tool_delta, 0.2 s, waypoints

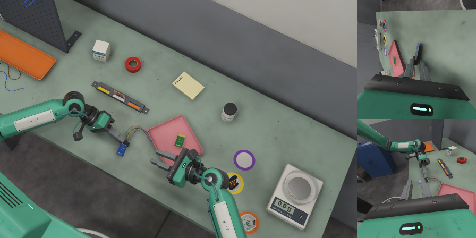R 17 1316 474, -83 34 45, 48 0 88, 24. L -116 1470 596, 71 61 -34, -56 79 25, 16. Camera 1494, 6 91 42, 100 -6 0

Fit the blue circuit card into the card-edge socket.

R500500500 L509499461501500499500
